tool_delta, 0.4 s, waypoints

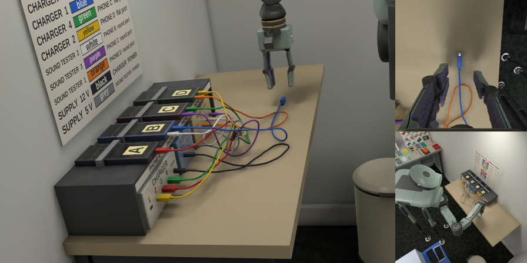R 147 486 1464, 0 100 0, 94 0 -35, 42. Base. Camera 1360, -6 38 92, 99 17 0

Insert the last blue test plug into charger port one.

R499510545552502503475
